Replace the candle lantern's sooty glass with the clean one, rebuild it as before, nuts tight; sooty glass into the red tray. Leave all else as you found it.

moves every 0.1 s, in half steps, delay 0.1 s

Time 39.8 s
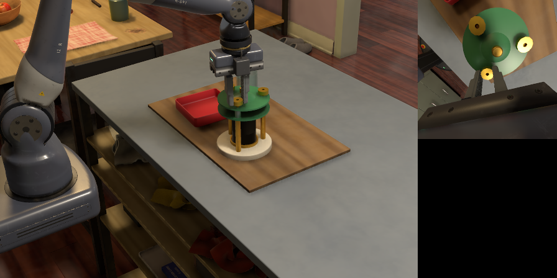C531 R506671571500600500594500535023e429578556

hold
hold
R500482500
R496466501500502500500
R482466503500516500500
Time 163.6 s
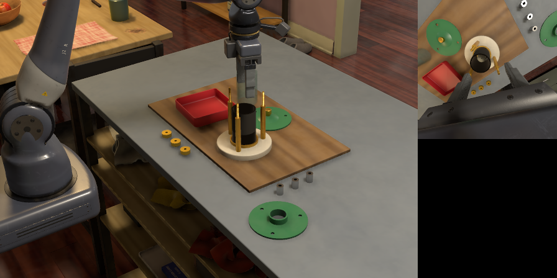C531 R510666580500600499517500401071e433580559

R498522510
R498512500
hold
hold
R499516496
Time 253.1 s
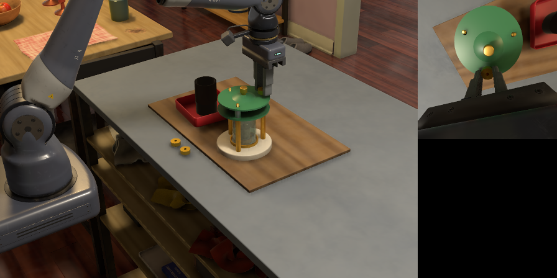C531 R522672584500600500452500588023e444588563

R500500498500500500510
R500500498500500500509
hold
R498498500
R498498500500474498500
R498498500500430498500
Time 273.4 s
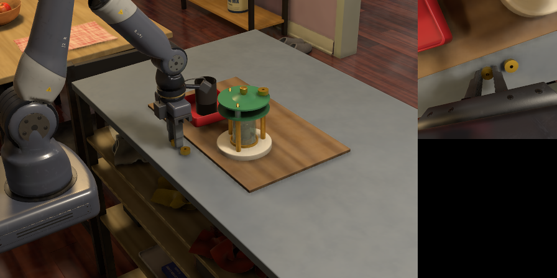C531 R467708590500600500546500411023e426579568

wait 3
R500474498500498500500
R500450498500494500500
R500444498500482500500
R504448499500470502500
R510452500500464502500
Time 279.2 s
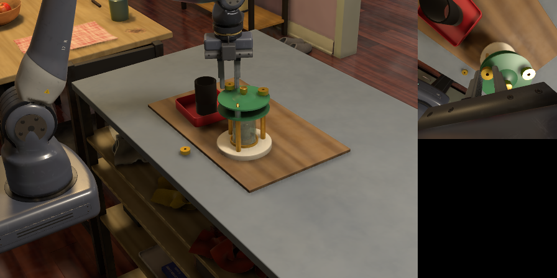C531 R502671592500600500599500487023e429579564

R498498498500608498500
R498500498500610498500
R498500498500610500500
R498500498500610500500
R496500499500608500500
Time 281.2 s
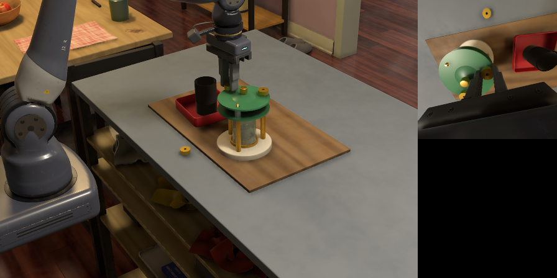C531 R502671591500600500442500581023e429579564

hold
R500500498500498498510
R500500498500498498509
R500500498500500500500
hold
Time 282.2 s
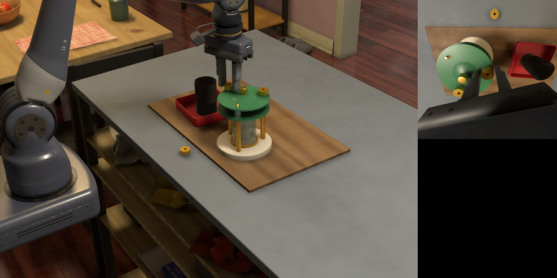C531 R502671591500600500426500567032e429579564

R500500498500388500500
R500500498500388500500
R498498500500388502500
R498498500500386502500
R500498498500388500500
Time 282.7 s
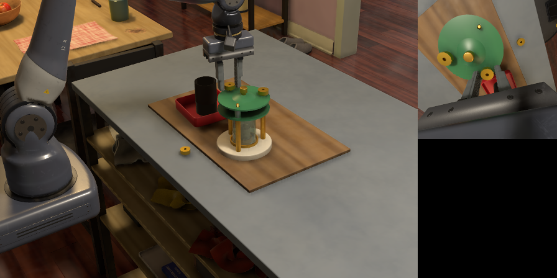C531 R502671591500600500405500470032e429579564

R500500498500388500500
R500498498500388500500
R498498500500388500500
R498498498500388500500
R500500498498388500500
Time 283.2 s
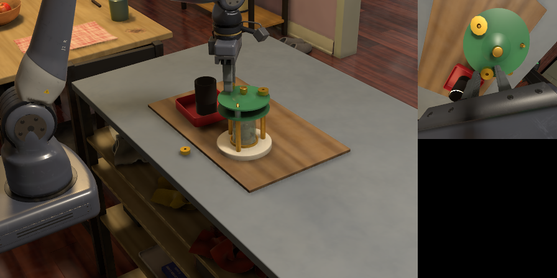C531 R502671591500600500479500402032e429579564

R500500498498390500500
R498498500500390502500
R498498498500388502500
R500498498500388500500
R500500498500388500500
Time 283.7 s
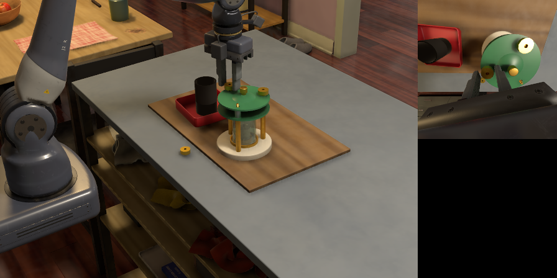C531 R502671591500600500574500433032e429579564

R500500498500388500500
R500500498500390500500
R498498500500388500500
R498498500500388500500
R498498498500388500500
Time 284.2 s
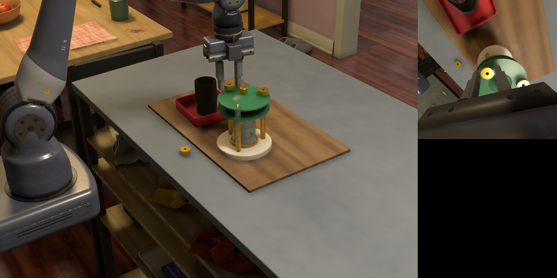C531 R502671591500600500595500531032e429579564

R500498498500388500500
R500498498500398500500
R500500500500434500500
R498500498500476500500
hold
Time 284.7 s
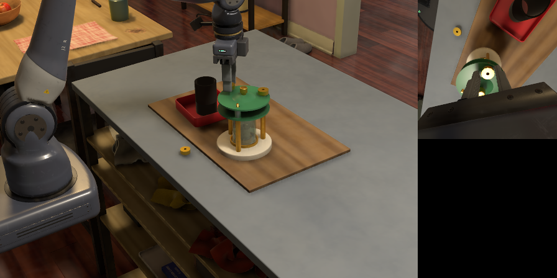C531 R502671591500600500524500597032e429579564

R500498498
R500498500500502500468
hold
R498498498500500500500
hold
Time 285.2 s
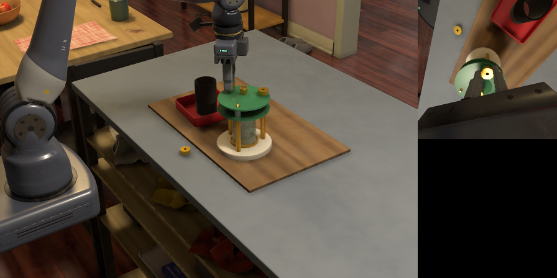C531 R502671592500600500523500597024e429579564

R498498498500506500500
R500500498500544500500
R500500498500582500500
R500500498500600500500
R500500498500604500500
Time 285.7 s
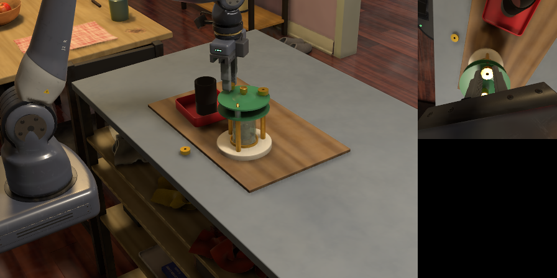C531 R502671592500600500552500586023e429579564

R500500498500604500500
R500500498500604498500
R500500498500604498500
R500500498500604500500
R500500498500604500500
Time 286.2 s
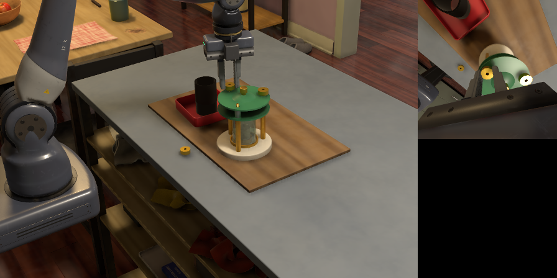C531 R502671592500600500600500506023e429579564

R500500498500604498500
R500500498500604498500
R500500498500604498500
R500500498500604498500
R500500498500604498500
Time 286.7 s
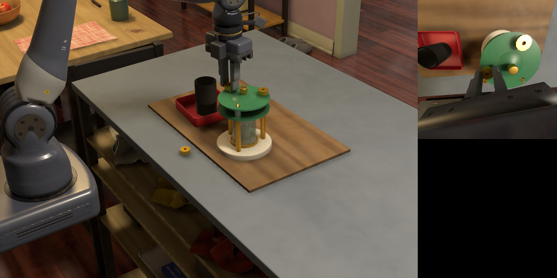C531 R502671592500600500568500427023e429579564

R500500498500604498500
R500500498500604498500
R500500498500604498500
R500500498500604500500
R500500498500604500500
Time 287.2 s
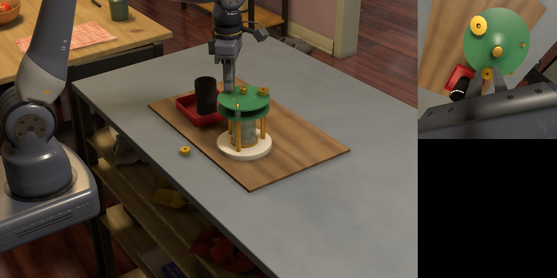C531 R502671592500600500468500405023e429579564

R500500498500604498500
R500500498500604498500
R500500498500604498500
R500500498500604498500
R500500498500604498500
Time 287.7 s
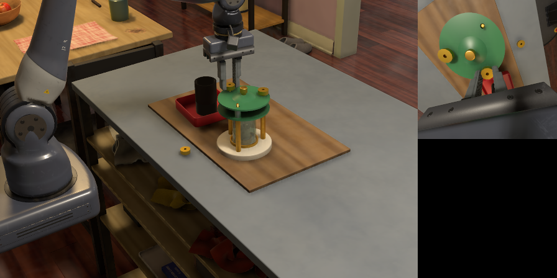C531 R502671591500600500404500473023e429579564

R500500498500604498500
R502500498500604498500
R502500498500604498500
R502500498500598498500
R502500498500562498500
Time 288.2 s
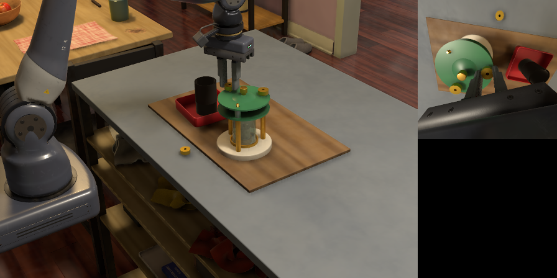C531 R502671592499600500423499564023e430579564

hold
hold
hold
R502500498500500498510
R502500498500500498509
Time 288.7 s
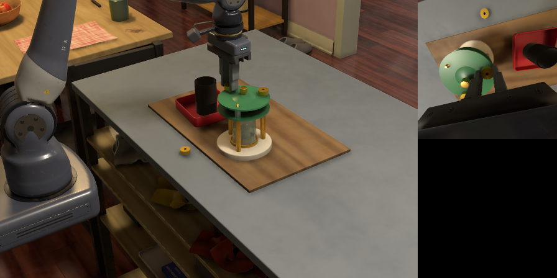C531 R502671592499600500444499583023e430579564

hold
hold
R498498500500474500500
R498498500500430500500
R498500500500398500500
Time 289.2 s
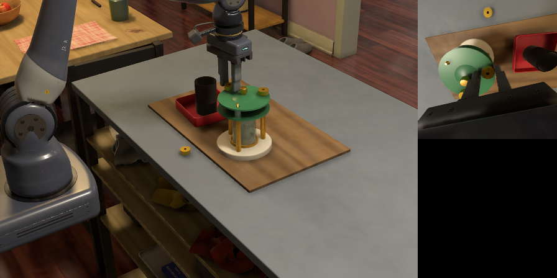C531 R502671591500600500432500574032e429579564

R498500498500390500500
R500498498500390500500
R500498498500388500500
R500498498500388500500
R498500498498388500500
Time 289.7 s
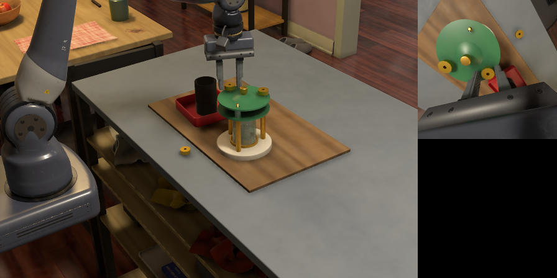C531 R502671591500600500400500490032e429579564

R498500498498388500500
R500498500500388502500
R500498500500388502500
R500500498500388500500
R498500498500388500500
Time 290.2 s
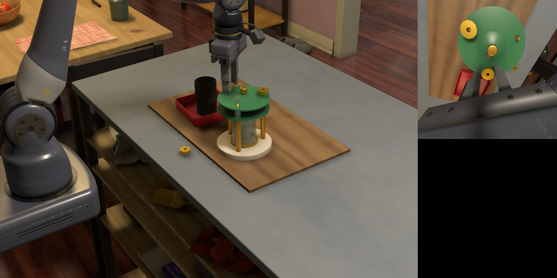C531 R502671592500600500458500409032e430579564

R498498498500388500500
R500498498500388502500
R500498498500388502500
R500500500500388500500
R498500500500388500500
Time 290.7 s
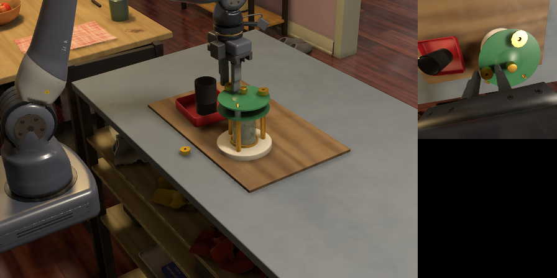C531 R502671591500600500566501425032e430579564

R498500498500388500500
R500498498500388500500
R500498498500390500500
R498500500500388500500
R498500498500388500500
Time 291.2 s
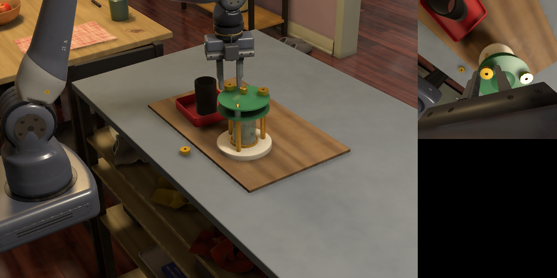C531 R502671591500600500600500510032e430579564

R500498498500388500500
R500498498500388500500
R498500500500388500500
R498500500500412500500
R500498498500458500500
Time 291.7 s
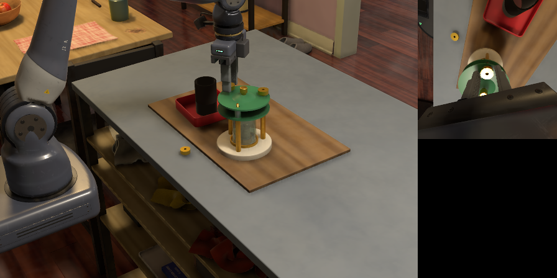C531 R502671592500600500533500594032e430579564

hold
hold
hold
R498500498500500500468
hold
hold
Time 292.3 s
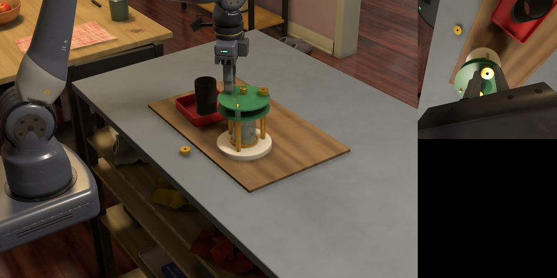C531 R502671591500600500523500597024e430579564

hold
R500498498500526500500
R500498498500570500500
R500498498500600498500
R500498500500610498500
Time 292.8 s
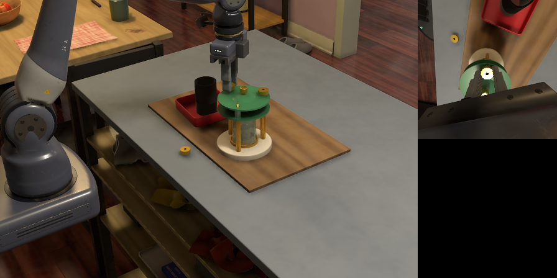C531 R502671591500600500554500584023e430579564

R500498500500612498500
R500498500500612498500
R500498500500612498500
R500498500500612498500
R500498500500614498500
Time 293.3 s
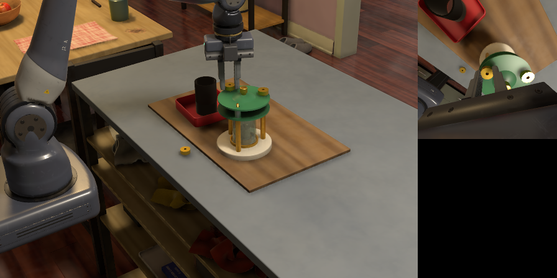C531 R502671591500600500600500506023e430579564

R502498500500612498500
R502498500500612498500
R502498500500612498500
R502498500500612498500
R502498500499612496500
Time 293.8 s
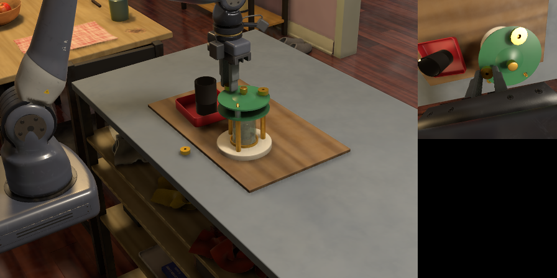C531 R502672591499600500546501411023e430580564

R502500500499612496500
R502500500500612498500
R502500498500612498500
R502500498500612498500
R502500498500612498500
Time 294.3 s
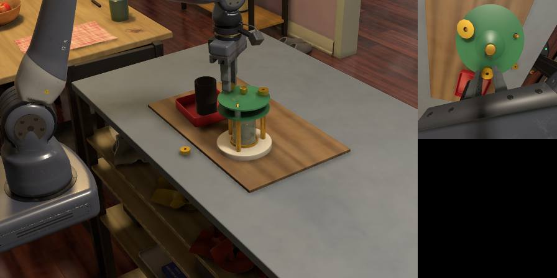C531 R502672592500600500445500416023e430579564

R502500498500610498500
R502500498500612498500
R502500498500614498500
R502500498500612498500
R502500498500612498500
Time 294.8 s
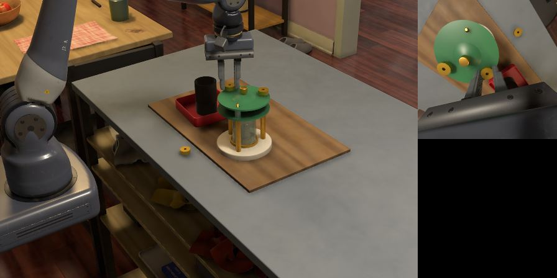C531 R502672592499600500400499505023e430579564

R502500498498612498500
R500500498498612498500
R500500498500586498500
R500500498500542498500
hold
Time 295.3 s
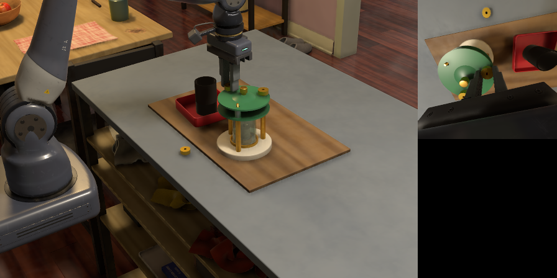C531 R502672592500600500442500582023e430579564

hold
R500500498500500500510
R500500498500500500509
hold
hold
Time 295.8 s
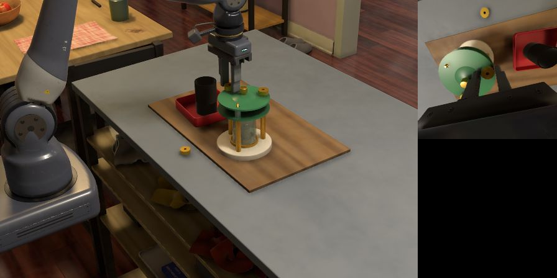C531 R502672592499600500444499583032e430580564

R498498498500492498500
R498498498500454498500
R500498498500412500500
R500498498500392502500
R500500498500388500500
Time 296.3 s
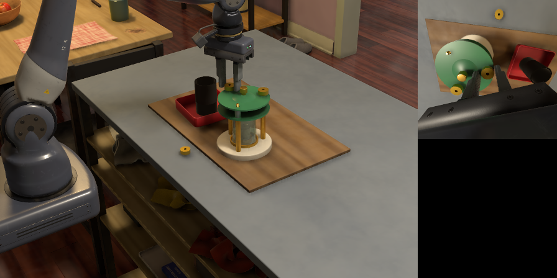C531 R502672591500600500414500551032e429579564

R498500500500388500500
R498498500500388500500
R500498498500388500500
R500498498500388500500
R500500498498388500500
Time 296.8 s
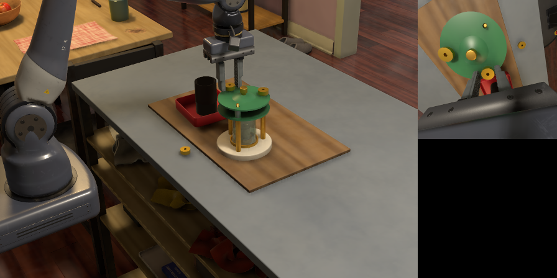C531 R502672591500600500413500451032e429579564

R498500500498388500500
R498500500500388502500
R500498498500386502500
R500498498500388500500
R498498498500390500500
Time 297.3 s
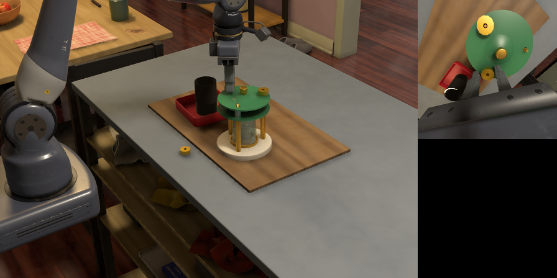C531 R502672592500600500500500400032e430580564

R498500498500388500500
R500500498500386500500
R500498498500388500500
R500498498498390500500
R498498500498388500500
